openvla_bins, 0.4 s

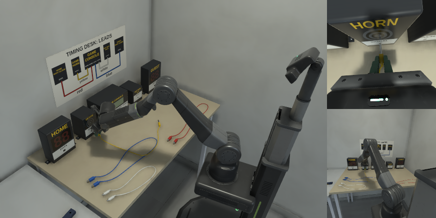R -372 136 1600, -39 57 72, 56 -47 68, 12. Base. Camera 1131, 4 -80 -60

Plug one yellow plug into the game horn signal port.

122 125 131 128 128 128 0 128 128 128
